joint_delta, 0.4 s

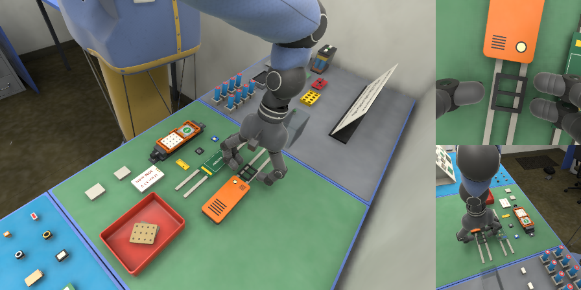R joints 113 20 -121 109 -73 11 -21, 711 -96 824, 4 -19 -98, -96 -27 2, 48, tips 0 -36 159, 15 35 160, -15 34 160. Torso joints 558. Camera 908 -417 1325, -47 47 -75, 64 76 8

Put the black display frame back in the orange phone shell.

R492499498499503492502495t500502500i500498500m500498500
